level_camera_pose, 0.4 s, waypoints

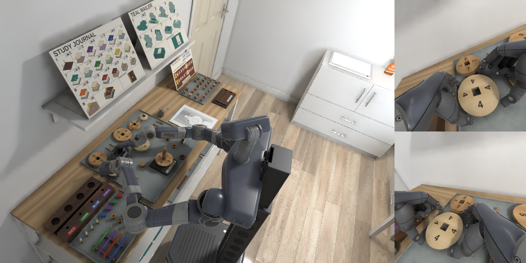R -248 1291 989, -21 72 -66, -95 -1 30, 57, tips 15 -2 124, 15 96 125, 6 43 74, -10 40 66, -21 39 60. L -274 1290 905, 6 98 20, 96 0 -29, 57, tips 15 2 124, 15 -96 125, 6 -44 74, -10 -40 66, -21 -39 59. Base. Camera 1321, 11 70 70, 99 -15 0
R438823497479572434405499530057t500500500i500500500m500500500r500500500l500500500 L431822476506598520596500471057t500500500i500500500m500500500r500500500l500500500 B500500500

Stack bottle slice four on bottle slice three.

R438825497479572434405499530056m500500499l501500499 L431824476506598520596500471056
